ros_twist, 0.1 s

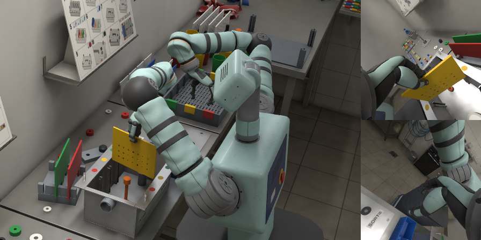R 281 -331 251, 0 0 -100, -100 8 0, 48, tips 13 9 105, 20 70 106, 6 70 106. L 378 -3 251, 2 5 -100, -11 -99 -6, 1, tips 13 -32 105, 20 -44 106, 6 -46 105. Base. Camera -190 1382 1256, 25 -81 -53, -93 -36 11

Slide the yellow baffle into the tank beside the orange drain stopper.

right_twist: {linear: {x: 0.000, y: 0.000, z: 0.000}, angular: {x: 0.00, y: 0.00, z: 0.00}}
right_gripper: {position: 0.049}
right_thumb: {thumb_x: 0.000, thumb_y: 0.000, thumb_z: 0.000}
right_index: {index_x: 0.000, index_y: 0.000, index_z: 0.000}
right_middle: {middle_x: 0.000, middle_y: 0.000, middle_z: 0.000}
left_twist: {linear: {x: 0.008, y: -0.002, z: -0.016}, angular: {x: -0.01, y: -0.05, z: 0.54}}
left_gripper: {position: 0.000}
left_thumb: {thumb_x: 0.018, thumb_y: 0.007, thumb_z: 0.000}
left_index: {index_x: 0.000, index_y: 0.000, index_z: 0.000}
left_middle: {middle_x: 0.000, middle_y: 0.000, middle_z: 0.000}
cmd_vel: {linear: {x: 0.000, y: 0.000}, angular: {z: 0.00}}
